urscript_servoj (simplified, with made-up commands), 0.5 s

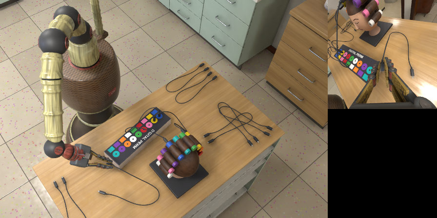R joints 56 32 28 76 49 63 76, 536 -411 980, 49 47 -73, 39 -87 -30, 12. Torso joints 260. Base. Camera 1103 -831 2437, -30 46 -83, 82 58 2
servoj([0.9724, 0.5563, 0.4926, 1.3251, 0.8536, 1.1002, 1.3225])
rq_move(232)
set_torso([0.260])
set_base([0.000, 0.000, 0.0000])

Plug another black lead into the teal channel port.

servoj([1.1197, 0.3516, 0.8578, 1.6609, 1.7672, 1.3661, 0.4637])
rq_move(255)
set_base([0.000, 0.000, -0.0003])
